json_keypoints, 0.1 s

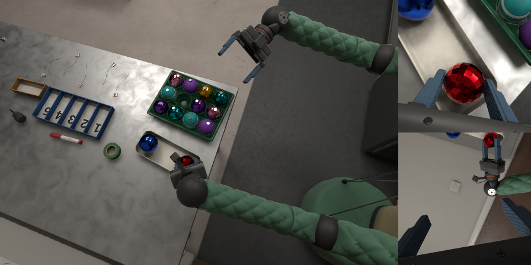R 883 -99 239, 28 95 -10, -82 19 -53, 110. L 923 215 41, 39 -42 -82, -73 -68 0, 59. Camera 761 349 904, 19 -28 -94, -90 -42 -5
{"right": {"points": [849.9, -213.8, 250.7, 937.1, -111.2, 273.4, 829.9, -87.1, 203.9]}, "left": {"points": [876.2, 265.8, 139.8, 894.0, 188.5, 41.5, 951.6, 242.2, 41.2]}}

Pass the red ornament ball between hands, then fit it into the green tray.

{"right": {"points": [858.5, -203.4, 247.4, 942.7, -99.2, 269.3, 838.8, -77.9, 199.4]}, "left": {"points": [876.0, 266.6, 155.1, 895.0, 189.6, 57.4, 950.5, 241.4, 56.9]}}
